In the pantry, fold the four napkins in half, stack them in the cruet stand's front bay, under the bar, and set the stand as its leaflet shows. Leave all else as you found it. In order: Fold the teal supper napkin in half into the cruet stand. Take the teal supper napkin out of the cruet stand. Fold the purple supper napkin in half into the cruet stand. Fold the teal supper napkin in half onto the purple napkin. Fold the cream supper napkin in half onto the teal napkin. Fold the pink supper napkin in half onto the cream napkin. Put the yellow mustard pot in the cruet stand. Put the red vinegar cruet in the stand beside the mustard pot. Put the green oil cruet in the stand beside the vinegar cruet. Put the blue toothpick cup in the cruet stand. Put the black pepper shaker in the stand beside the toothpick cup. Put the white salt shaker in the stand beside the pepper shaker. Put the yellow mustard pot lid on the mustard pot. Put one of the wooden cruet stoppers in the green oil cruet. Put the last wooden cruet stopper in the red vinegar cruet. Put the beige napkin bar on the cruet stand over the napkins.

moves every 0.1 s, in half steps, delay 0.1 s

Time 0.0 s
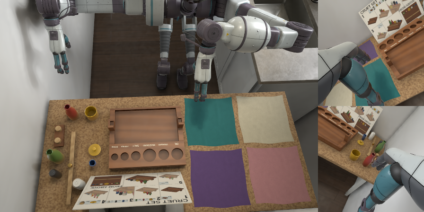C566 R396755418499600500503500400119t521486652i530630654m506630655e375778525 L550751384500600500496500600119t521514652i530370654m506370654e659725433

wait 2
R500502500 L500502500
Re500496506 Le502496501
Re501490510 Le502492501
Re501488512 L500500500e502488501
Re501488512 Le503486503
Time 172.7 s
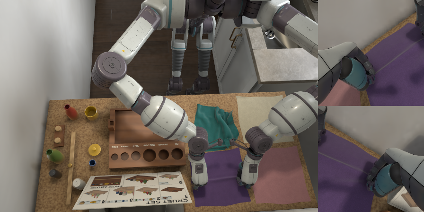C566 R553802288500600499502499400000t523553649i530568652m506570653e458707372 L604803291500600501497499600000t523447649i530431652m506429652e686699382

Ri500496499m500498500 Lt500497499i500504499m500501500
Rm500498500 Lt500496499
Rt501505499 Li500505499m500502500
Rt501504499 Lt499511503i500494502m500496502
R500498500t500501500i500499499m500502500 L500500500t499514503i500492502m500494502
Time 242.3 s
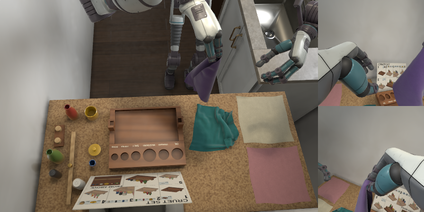C566 R543658358539590479511472405000t519546653i530560654m506562654e444691439 L596689364425562476487522597042t522473653i530410655m506411655e718698473

L485534516511474520500
L481534515511472518500e499502496
L479532516510472516500
L477530516510472516500
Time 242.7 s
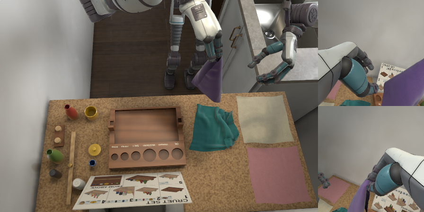C566 R543658358539590479511472405000t519546653i530560654m506562654e444691439 L593695367423553465466512593042t522473653i530410655m506411655e718699472

L481526513510476514500
L482520511507480511500
L487514507506486507500
L491510504503490505500
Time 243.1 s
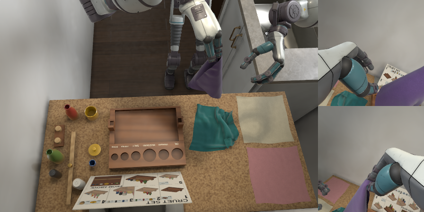C566 R543658358539590479511472405000t519546653i530560654m506562654e444691439 L589700369424548456451503587042t522473653i530410655m506411655e716700468

hold
L496502501
L500500500502500500500
L500500500
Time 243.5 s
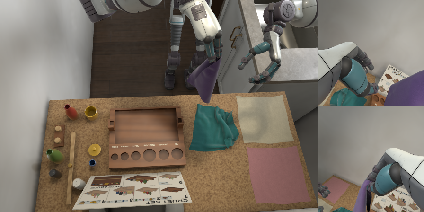C566 R543658358539590479511472405000t519546653i530560654m506562654e444691439 L588701370425547454448501585042t522473653i530410655m506411655e715700467

hold
hold
hold
hold
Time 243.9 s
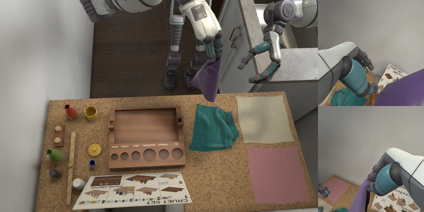C566 R543658358539590479511472405000t519546653i530560654m506562654e444691439 L588701370425548454448500585042t522473653i530410655m506411655e715700467

hold
hold
hold
hold
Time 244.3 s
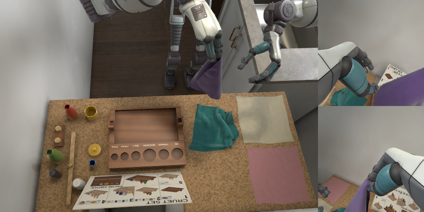C566 R543658358539590479511472405000t519546653i530560654m506562654e444691439 L588701370425548454448500585042t522473653i530410655m506411655e715700467

hold
hold
hold
hold
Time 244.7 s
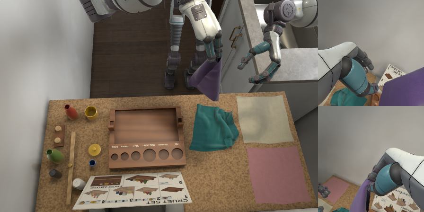C566 R543658358539590479511472405000t519546653i530560654m506562654e444691439 L588701370425548454448500585042t522473653i530410655m506411655e715700467

hold
hold
hold
hold
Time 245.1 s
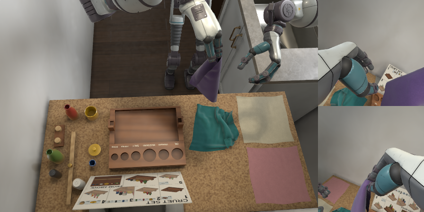C566 R543658358539590479511472405000t519546653i530560654m506562654e444691439 L588701370425548454448500585042t522473653i530410655m506411655e715700467

hold
hold
hold
hold
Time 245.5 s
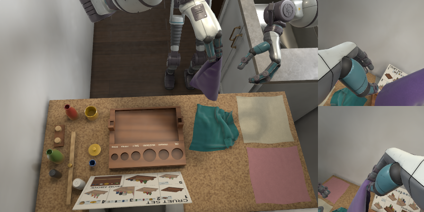C566 R543658358539590479511472405000t519546653i530560654m506562654e444691439 L588701370425548454448500585042t522473653i530410655m506411655e715700467

hold
hold
hold
hold
